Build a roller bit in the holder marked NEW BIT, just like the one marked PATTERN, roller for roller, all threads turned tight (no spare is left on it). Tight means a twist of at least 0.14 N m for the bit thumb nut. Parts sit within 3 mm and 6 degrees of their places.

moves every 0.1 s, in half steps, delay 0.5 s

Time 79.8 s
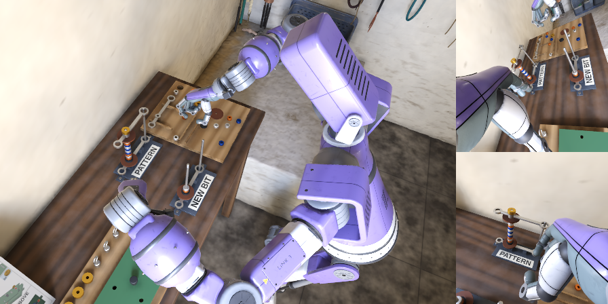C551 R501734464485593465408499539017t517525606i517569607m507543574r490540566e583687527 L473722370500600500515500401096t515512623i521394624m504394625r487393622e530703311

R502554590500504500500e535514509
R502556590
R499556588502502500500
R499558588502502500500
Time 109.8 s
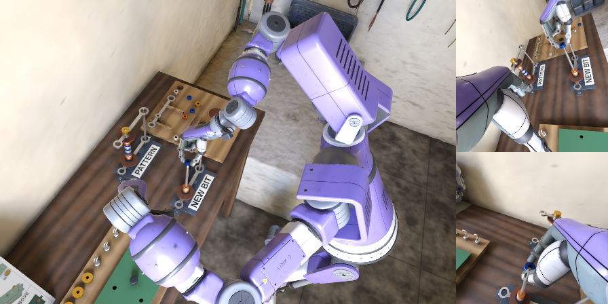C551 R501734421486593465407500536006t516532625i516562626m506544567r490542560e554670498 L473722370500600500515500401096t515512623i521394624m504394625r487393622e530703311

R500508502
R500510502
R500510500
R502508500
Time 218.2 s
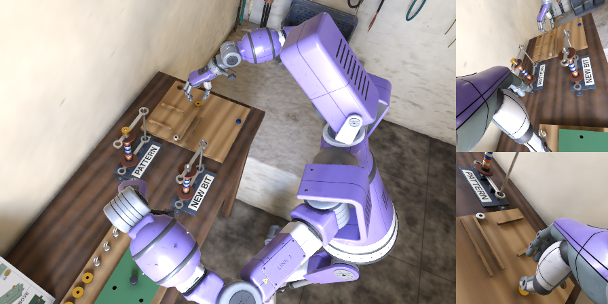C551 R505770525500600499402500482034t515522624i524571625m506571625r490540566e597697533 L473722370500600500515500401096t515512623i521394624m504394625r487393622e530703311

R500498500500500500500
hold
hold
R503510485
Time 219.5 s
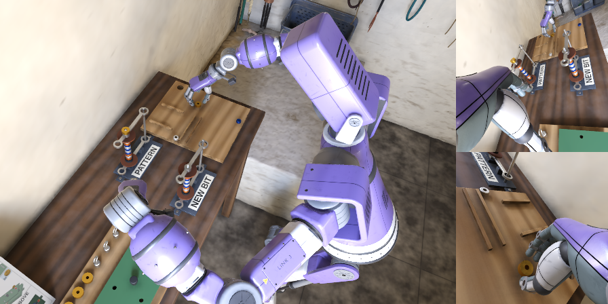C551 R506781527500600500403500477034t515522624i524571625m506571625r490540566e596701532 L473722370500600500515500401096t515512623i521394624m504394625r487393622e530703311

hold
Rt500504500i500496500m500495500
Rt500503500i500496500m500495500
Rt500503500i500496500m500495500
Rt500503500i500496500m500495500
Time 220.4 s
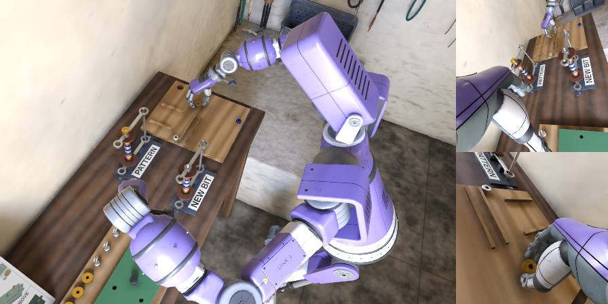C551 R506781527500600500403500477022t515527624i524565625m506563625r490540566e596701532 L473722370500600500515500401096t515512623i521394624m504394625r487393622e530703311

Rt501507499i499499499m500497499r500501499
Rt500506499m500498499r500500497
R500490500m500498499
R500472498500498500500t500505499i500497499m500497499r500500497
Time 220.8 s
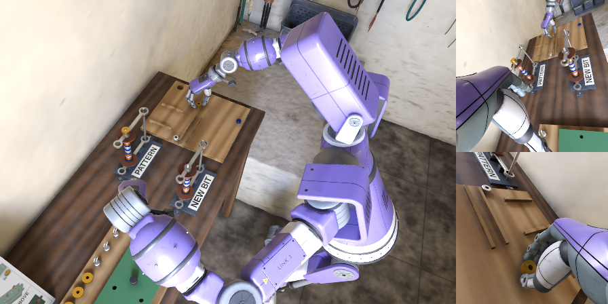C551 R506781527500600500403500477022t515525624i524561625m506563625r490540566e596701532 L473722370500600500515500401096t515512623i521394624m504394625r487393622e530703311

R497456486500492500500t500506499r500500497
R495450466500480500500r500500497
R493448450500470500500r500501497
R493452442500466500500i499497500e487482499
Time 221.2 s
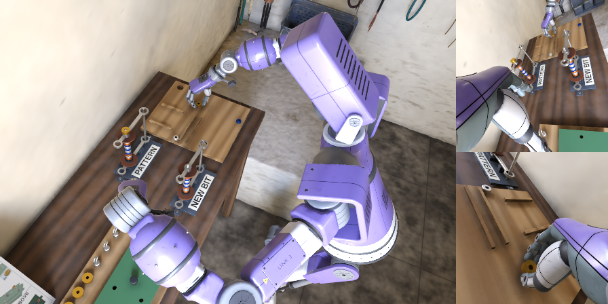C551 R506781527500600500403500477020t515527624i523562625m506563625r490540563e596701532 L473722370500600500515500401096t515512623i521394624m504394625r487393622e530703311

R493456440500464500500
R492456438500464498500m500496499r500501499
R492454438500464498500
R490454439500464500500t500506499
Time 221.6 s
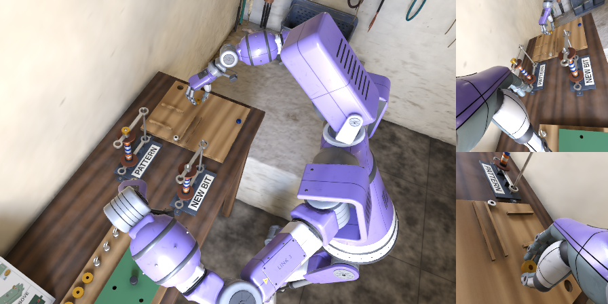C551 R505770521500600500407500464019t515528624i524561625m506563625r490540560e597698532 L473722370500600500515500401096t515512623i521394624m504394625r487393622e530703311

R491456441500464500500
R493456440498466498500t500507499r500501499e466484487
R493456440498464500500t500507498i500497499
R491456441500464500500
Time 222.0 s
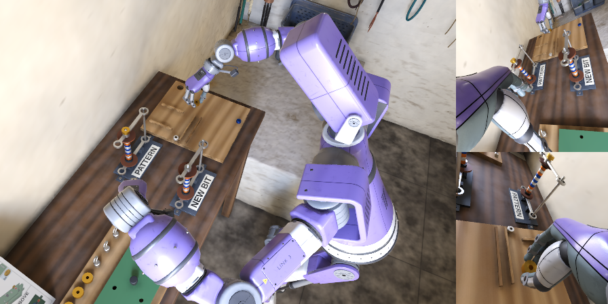C551 R504761507500600500420500440019t515528624i523561625m507562625r490542558e592695531 L473722370500600500515500401096t515512623i521394624m504394625r487393622e530703311

R493458440500466498500t500507498
R493454440500466500500t500508498r500500499
R493454440500464500500
R491456441500464500500e452480470
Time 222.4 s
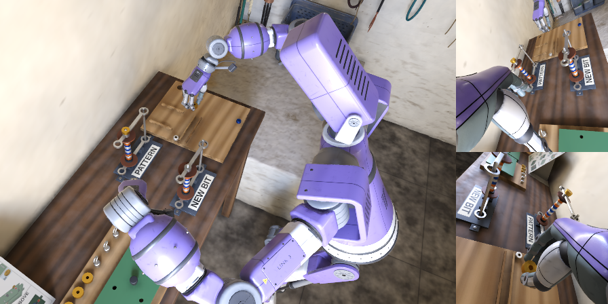C551 R502751494499600500440500420019t515528624i523560625m507562625r490543557e585692529 L473722370500600500515500401096t515512623i521394624m504394625r487393622e530703311

R492462438500464500500m499495498e454480467
R496466435500466500500e456486467
R501474432500466498500e460490466
R503480432500466500500
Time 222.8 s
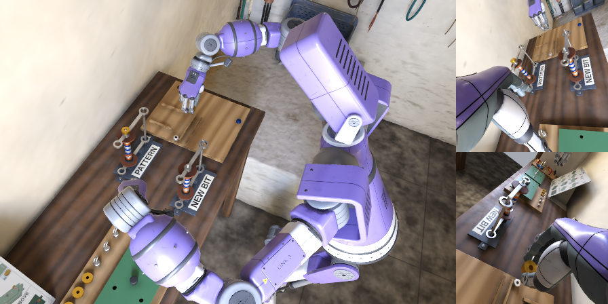C551 R500741481500600500463500407018t515528624i524560625m507562625r490543556e576689524 L473722370500600500515500401096t515512623i521394624m504394625r487393622e530703311

R507486429500464500500t500510498i499496499m500494498
R510496424500464498500
R512500424500466500500
R513502421500464500500e463498455
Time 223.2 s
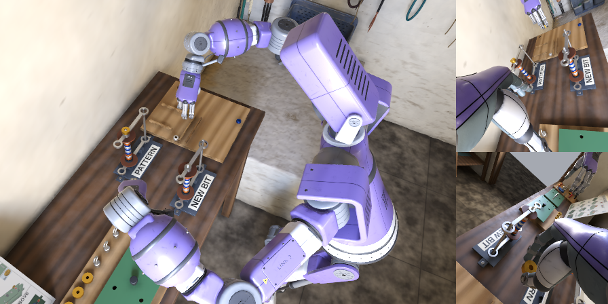C551 R499733467500600500489500401018t515528624i524560625m506562625r490543556e566686517 L473722370500600500515500401096t515512623i521394624m504394625r487393622e530703311

R513502421498464500500e460496450
R511502422500464500500e461500443
R507504421500468500500e462504439
R498506418500476500500e462504433
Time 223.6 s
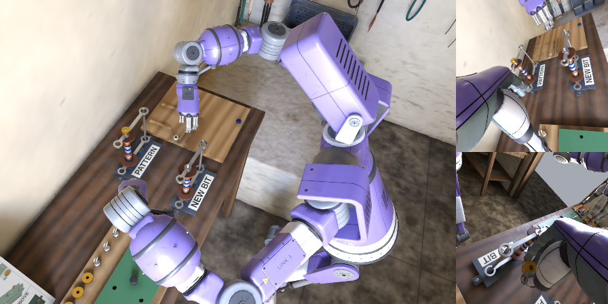C551 R501732451500600500516500401018t515528624i523560625m506562625r490543556e558686508 L473722370500600500515500401096t515512623i521394624m504394625r487393622e530703311

R493510430500484500500e470506439
R490510447e479502453
R492506471e488504474
R495502489e495504489
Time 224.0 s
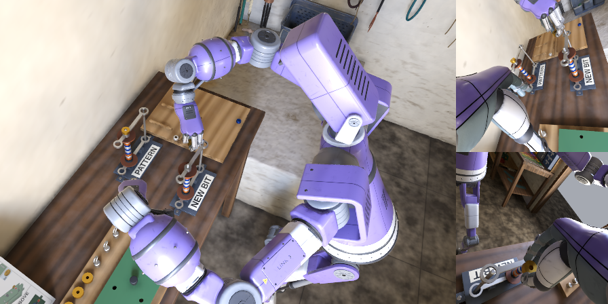C551 R503732433500600500541500409018t515528624i523560625m506562625r490543556e549686496 L473722370500600500515500401096t515512623i521394624m504394625r487393622e530703311

Re500500500
R500500500
hold
hold
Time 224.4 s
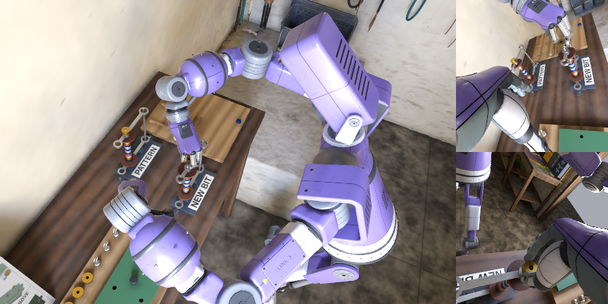C551 R501734421500600500548500412018t515528624i523560625m506562625r490543556e544687485 L473722370500600500515500401096t515512623i521394624m504394625r487393622e530703311

R502500500
R504502499
R502504500
R500506500
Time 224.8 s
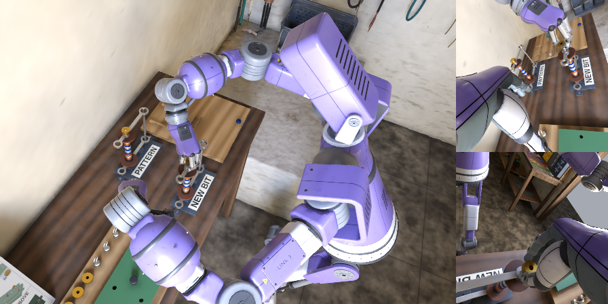C551 R501734421500600500548500412018t515528624i523560625m506562625r490543556e544687485 L473722370500600500515500401096t515512623i521394624m504394625r487393622e530703311

R500510500
R500510500
R500506500
hold
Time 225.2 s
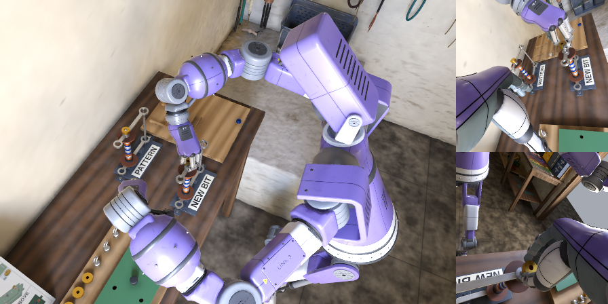C551 R501735421500600500548500412018t515528624i523560625m506562625r490543556e544687485 L473722370500600500515500401096t515512623i521394624m504394625r487393622e530703311

hold
R500502500
R500504500
R500504500
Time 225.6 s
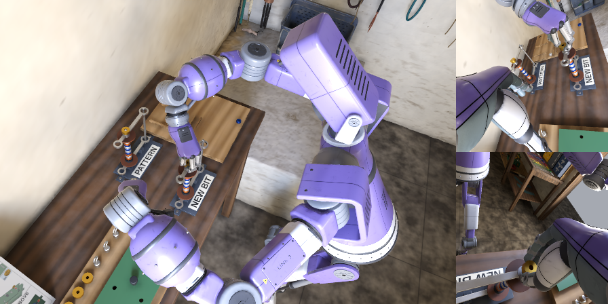C551 R501736421500600500547500412018t515528624i523560625m506562625r490543556e544688485 L473722370500600500515500401096t515512623i521394624m504394625r487393622e530703311

R500502500500506500500
R500502500500544500500
R500500500500584500500e537476572
R500500502500600500500
R500500502500602500500e543432554
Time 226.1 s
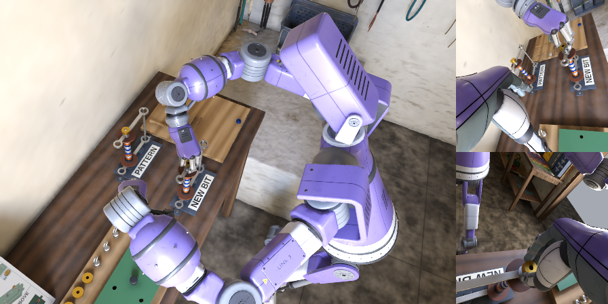C551 R501737421500600500547500412018t515528624i523560625m506562625r490543556e544689485 L473722370500600500515500401096t515512623i521394624m504394625r487393622e530703311

R500500500498590500500e534412525
R500500500498578500500
R500500500500572500500
R502500500500564500500e519394449
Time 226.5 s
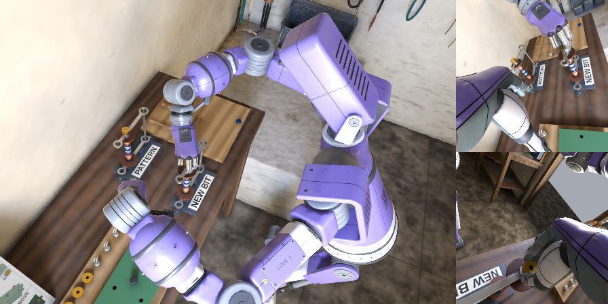C551 R501737421500600501507501400018t514528624i523560625m506562625r490543556e550684497 L473722370500600500515500401096t515512623i521394624m504394625r487393622e530703311

R502500502500560500500e515416447
R502500502500558500500e504466470
R500502500500564500500e489514496
R498500500500584500500e475532491
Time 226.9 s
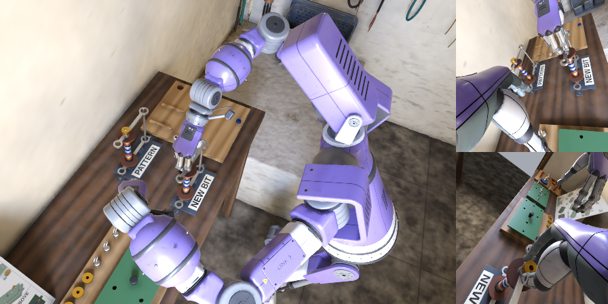C551 R501738421500600500445500416018t514528624i523560625m506562625r490543556e556664497 L473722370500600500515500401096t515512623i521394624m504394625r487393622e530703311

R498500500500602500500
R498500498500608500500
R500500498500608500500e472490410
R500500498500606500500e469510417
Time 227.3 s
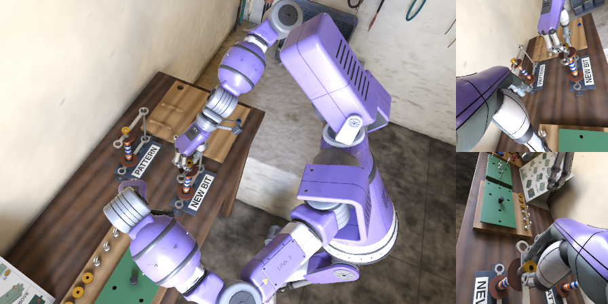C551 R502737421500600501414500448018t514528624i523560625m506562625r490543556e557655491 L473722370500600500515500401096t515512623i521394624m504394625r487393622e530703311

R500500498500608500500e457558436
R502500500500606500500e453596453 Le500502500
R502500500500604498500e459606454
R502500500500604498500
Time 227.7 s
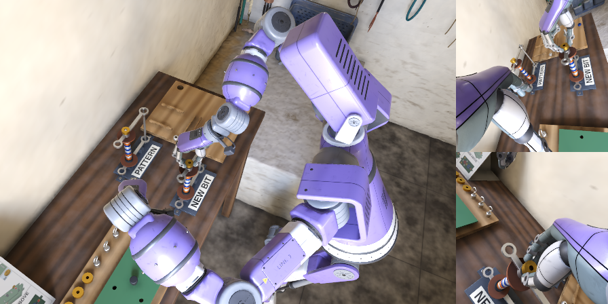C551 R501738421500600500402500519018t514528624i523559625m506562625r490543556e550657478 L473722370500600500515500401096t515512623i521394624m504394625r487393622e530703311

R502502500502606498500
R504502499502604498500e495514433
R502500500500590500500e501490442
R500500498500546502500
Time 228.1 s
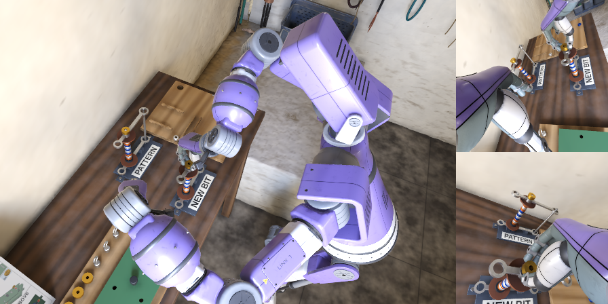C551 R501737421499600499446500584018t514528624i523559625m506562625r490543556e541674466 L473722370500600500515500401096t515512623i521394624m504394625r487393622e530703311

hold
R500500500
hold
hold
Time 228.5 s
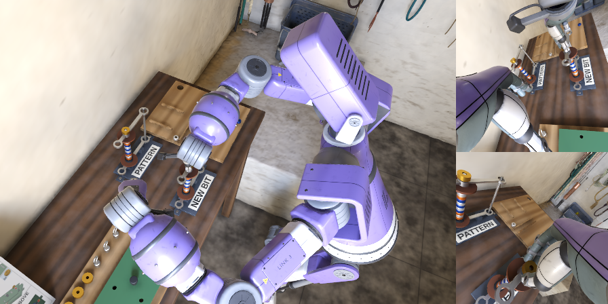C551 R502738421500600500521500598018t514528624i523559625m506562625r490543556e540678453 L473722370500600500515500401096t515512623i521394624m504394625r487393622e530703311

R500500500500496500500t501506499i500498500m500496499
R500500500500486500500t500501500i500499500m500499500
R500500500500452498500t500499500i500501500m500501500e501500531
R500500500500418498500t499499500i500502500m500502500e499502551
R500500500498404500500t499498500i500502500m500502500
